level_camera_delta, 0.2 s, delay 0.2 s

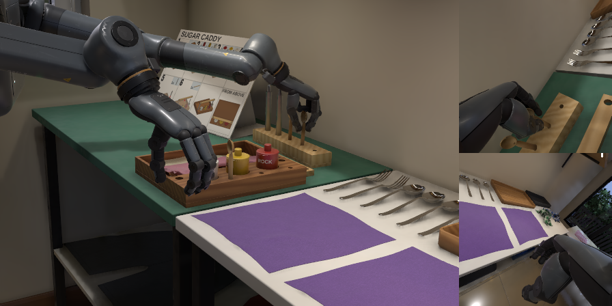R -69 308 894, 0 100 0, 88 0 -48, 55, tips 16 11 124, 27 82 125, 6 83 125, -16 83 121. L 193 378 1514, 7 99 10, -98 8 -15, 6, tips 17 -35 124, 24 -58 125, 6 -59 124, -13 -40 66. Base. Camera 1264, 0 29 96, 100 -2 0

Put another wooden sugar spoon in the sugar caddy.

R500500500500500500501t500500500i500500500m500500500r500500500 L500500500500500500494t500494498i499506500m500504499r500500500 B500500500
